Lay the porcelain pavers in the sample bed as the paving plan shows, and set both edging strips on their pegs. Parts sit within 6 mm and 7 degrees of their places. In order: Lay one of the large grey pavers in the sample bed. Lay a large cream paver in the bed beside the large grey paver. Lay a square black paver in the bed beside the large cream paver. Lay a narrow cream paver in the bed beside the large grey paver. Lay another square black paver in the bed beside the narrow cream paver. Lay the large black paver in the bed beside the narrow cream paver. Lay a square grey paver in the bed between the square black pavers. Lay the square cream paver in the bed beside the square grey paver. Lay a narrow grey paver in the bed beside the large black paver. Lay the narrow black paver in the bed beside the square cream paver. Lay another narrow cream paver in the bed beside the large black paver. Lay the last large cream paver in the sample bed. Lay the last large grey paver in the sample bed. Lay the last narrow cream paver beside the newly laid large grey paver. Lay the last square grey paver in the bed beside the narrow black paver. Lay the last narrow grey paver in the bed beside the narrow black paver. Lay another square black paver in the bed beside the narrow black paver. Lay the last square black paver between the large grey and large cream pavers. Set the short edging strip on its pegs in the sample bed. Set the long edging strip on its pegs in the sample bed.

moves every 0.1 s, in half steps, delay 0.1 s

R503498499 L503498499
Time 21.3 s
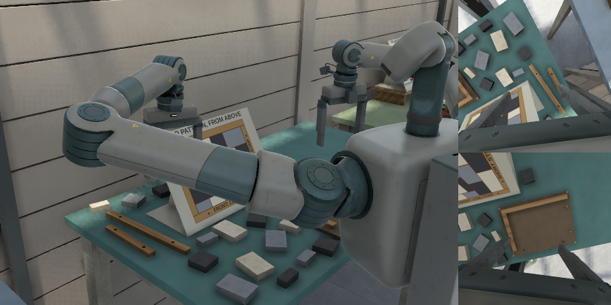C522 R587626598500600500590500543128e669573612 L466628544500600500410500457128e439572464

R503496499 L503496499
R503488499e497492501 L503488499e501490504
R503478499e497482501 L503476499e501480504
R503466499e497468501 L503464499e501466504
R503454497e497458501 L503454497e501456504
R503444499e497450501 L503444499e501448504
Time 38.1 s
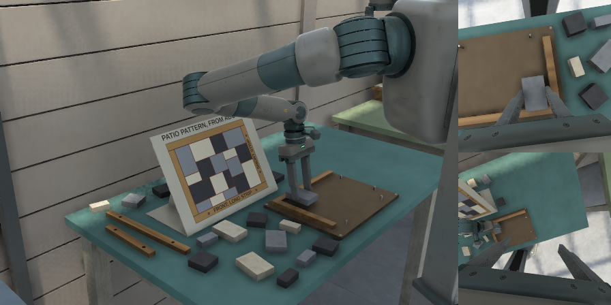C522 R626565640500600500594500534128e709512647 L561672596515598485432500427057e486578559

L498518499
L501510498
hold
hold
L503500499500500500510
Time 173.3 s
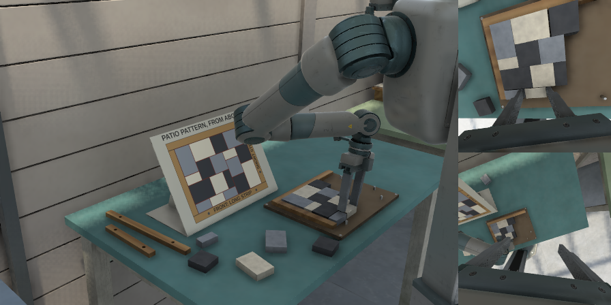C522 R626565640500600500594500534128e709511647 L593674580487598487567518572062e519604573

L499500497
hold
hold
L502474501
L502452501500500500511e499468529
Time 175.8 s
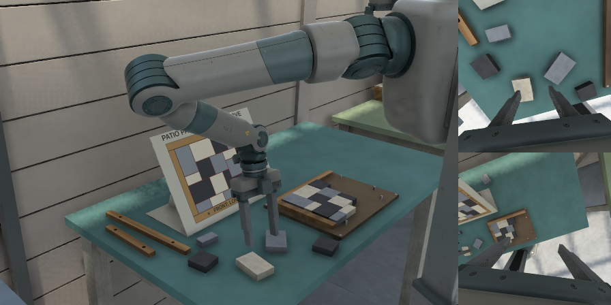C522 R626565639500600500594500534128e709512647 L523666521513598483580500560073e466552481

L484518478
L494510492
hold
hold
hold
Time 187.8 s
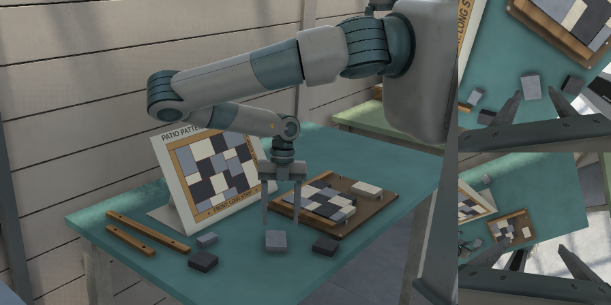C522 R626565639500600500594500534128e709512647 L537667544499598480600500494073e468570523

hold
hold
hold
hold
hold
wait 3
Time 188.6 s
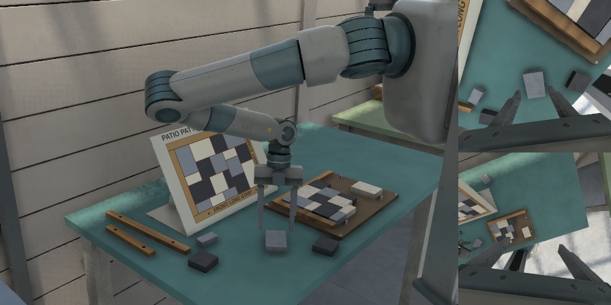C522 R626565640500600500594500534128e709512647 L535669542498598480600500493073e468570519

L506500502
hold
hold
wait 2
L503518499
L504538499
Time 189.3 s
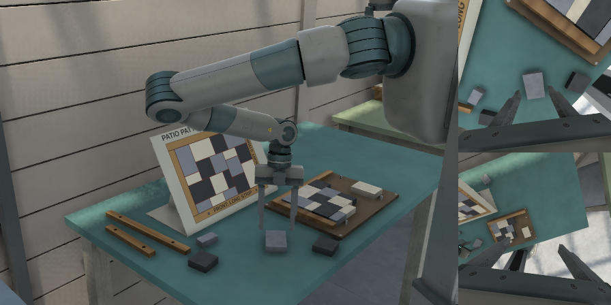C522 R626565640500600500594500534128e709512647 L536669542498598480600500493073e468570520

L504550499
L504546501
L502534501
L503522499
hold
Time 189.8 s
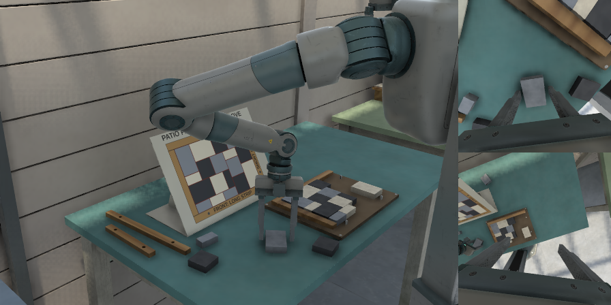C522 R626565640500600500594500534128e709512647 L536678543498598479600500493073e470575521

hold
hold
L501500498500500500460
L503500499500500500460
L503498499500500500460
L503498499500500500490
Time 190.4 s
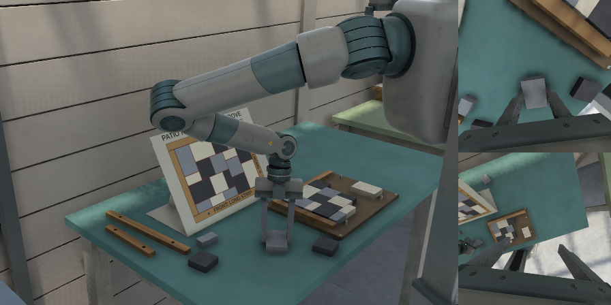C522 R626565640500600500594500534128e709512647 L536679542498598479600500493056e470575521

L503498499500500500490
L501498498500500500490
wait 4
L503474499e496484507
L505450504500502500500
L515426519500508500500
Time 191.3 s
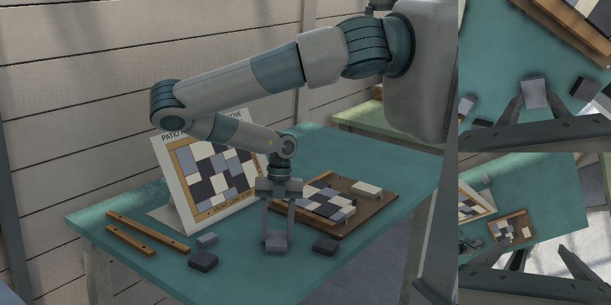C522 R626565640500600500594500534128e709512647 L536676543498598480600500493057e469574521

L530422539500514500500
L547440569500520500500
L562462591500522500500e540510626
L571484606500522500500e555518643
L574492611500522500500
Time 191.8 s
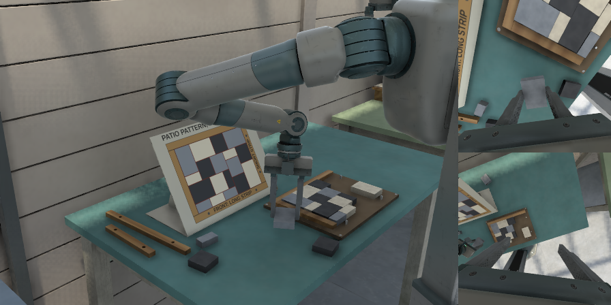C522 R626565640500600500594500534128e709512647 L545665557496598480598500480057e474573540

L576496612500522500500
L576496610500524500500
L576496610502524501500
L574496611502524501500e582502614
L574496611502524501500e584498606
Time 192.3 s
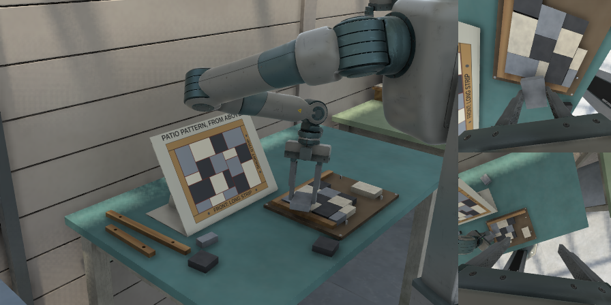C522 R626565640500600500594500534128e709511647 L560665578492598480594500465057e486576562

L574496611503524499500e586494599
L574496611503524499500
L574496611503522499500
L573496609500522500500
L572496611502522501500
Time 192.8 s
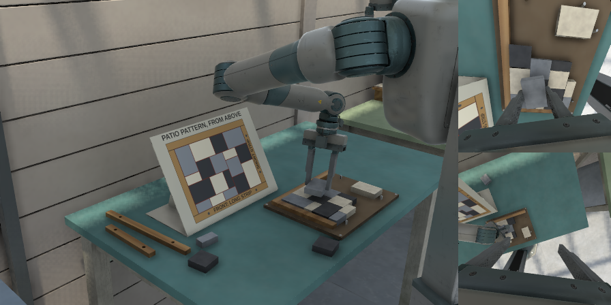C522 R626565640500600500594500534128e709512647 L575665602489598482586500449057e505576582

L573496609502524501500
L573498609503524499500
L569500601503522499500
L561506593503520499500
L545512569
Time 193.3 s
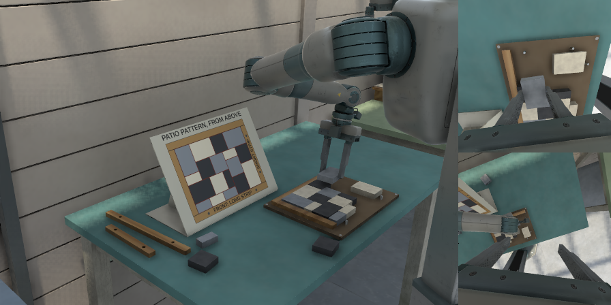C522 R626565640500600500594500534128e709511647 L591666626487598484577500436057e526575596

L529518547502508501500
L514514523
hold
hold
hold
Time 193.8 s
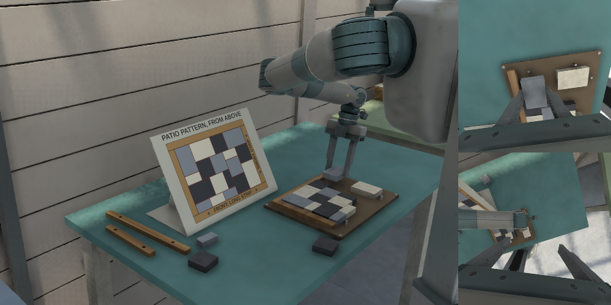C522 R626565640500600500594500534128e709511647 L596669634486598485573501432057e537576600

hold
hold
hold
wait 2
L497496495
L495496494
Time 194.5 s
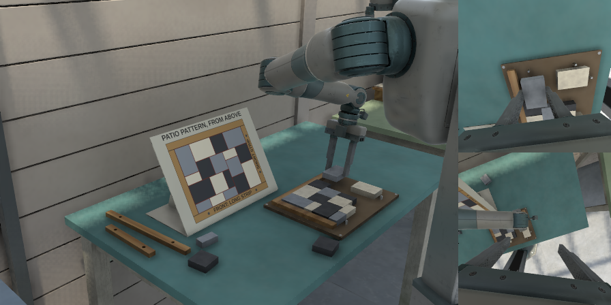C522 R626565640500600500594500534128e709511647 L596669634486598485573501432057e537576600

hold
hold
hold
L499510497
L499524497
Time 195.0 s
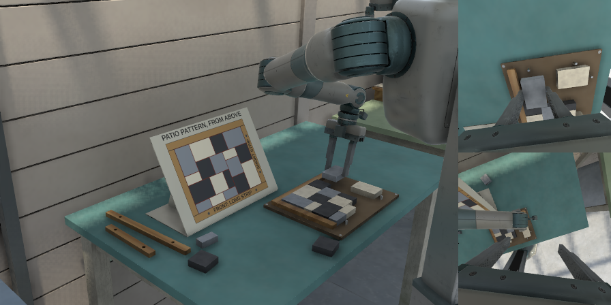C522 R626565640500600500594500534128e709511647 L595669634486598485573501432057e537576600

L495532494
L494532494
L493524496500500500500
L495520496
hold
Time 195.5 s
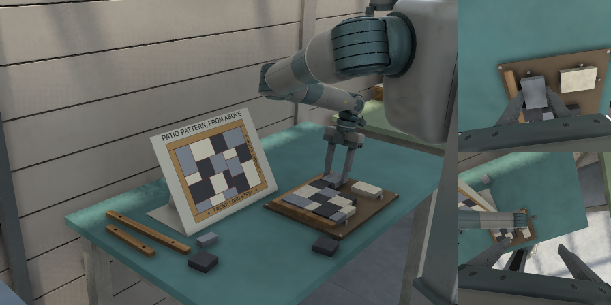C522 R626565640500600500594500534128e709511647 L595675633486598485573500432057e538579599

L499504496
hold
hold
L499498497500500500510
L499498497500500500505
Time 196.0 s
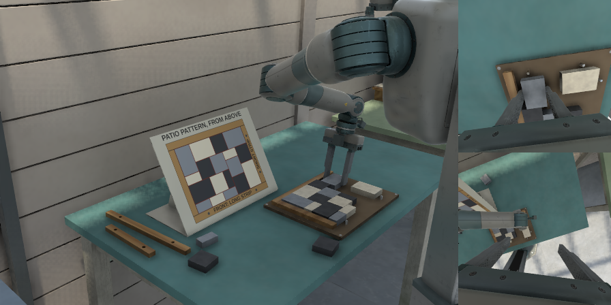C522 R626565640500600500594500534128e709511647 L595676633486598485573500432057e538580599

L499498497502500501500
L499494497515500500500
L499488497532502499500
L499484496542504499500
L499482496545504497500
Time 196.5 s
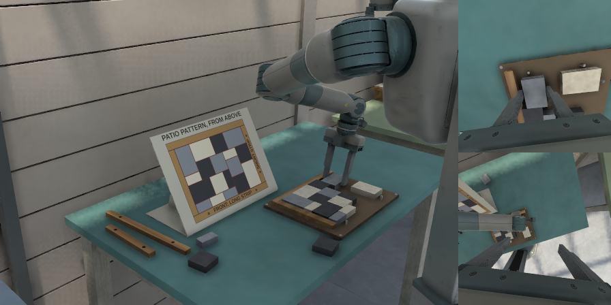C522 R627565640500600500594500534128e709512647 L595675633485599495573508432062e536579598

L493488502532502498500
L486492512
L480496517
L480498517
L484498512
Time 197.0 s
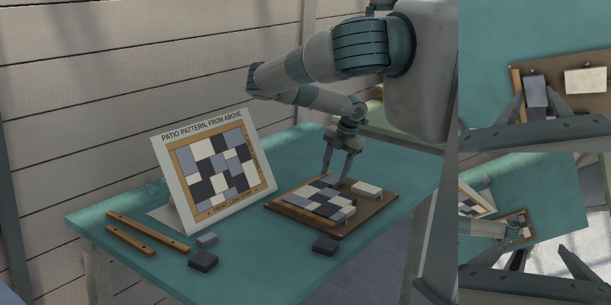C522 R626565640500600500594500534128e709512647 L593674635487598513572519433062e528578596

hold
hold
hold
hold
hold
L502472494
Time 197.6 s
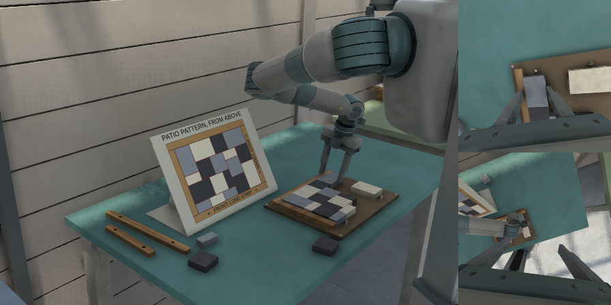C522 R627565640500600500594500534128e709512647 L592674636487598512572518433062e527578596

L504446487501500503511
L500412466500500500500e478448510
L493398443
L467392433499500497500
L441402435497500497500
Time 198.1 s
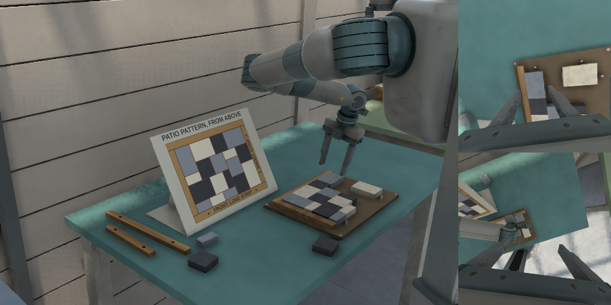C522 R626565640500600500594500534128e709512647 L592662632487598513572519433073e524571597

L410424465
L393444500494500498500
L384462537494500498500
L384470562
L387472580497500497500
